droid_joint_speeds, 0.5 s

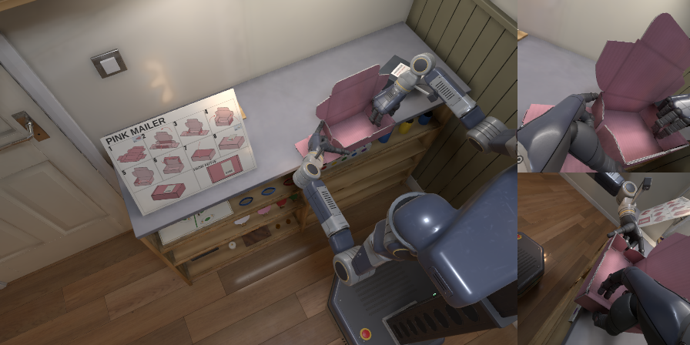R joints 23 46 -38 68 60 -96 -72, 521 -123 872, 0 -6 -100, -3 100 -6, 29, tips 15 25 124, 24 68 125, 6 69 125, -10 41 63, -22 39 57. L joints 49 15 -51 84 70 -53 9, 526 72 868, 1 -90 -44, -100 -4 6, 92, tips 21 22 119, 25 -129 111, 5 -40 64, -10 -37 59, -20 -35 52. Torso joints 591. Base. Camera -21 584 1961, 44 -17 -88, -43 -90 -4

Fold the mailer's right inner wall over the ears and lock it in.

[0.00, 0.01, -0.01, 0.00, -0.01, -0.02, 0.01, 0.92, 0.001, 0.005, -0.002, 0.000, -0.008, -0.001, 0.000, -0.007, -0.001, 0.000, 0.000, 0.000, 0.000, 0.000, 0.000, 0.00, 0.00, 0.00, 0.00, 0.00, 0.00, 0.00, 0.20, 0.000, 0.000, 0.000, 0.000, 0.000, 0.000, 0.000, 0.000, 0.000, 0.000, 0.000, 0.000, 0.000, -0.006, 0.005, 0.000, 0.000, 0.000, 0.000]
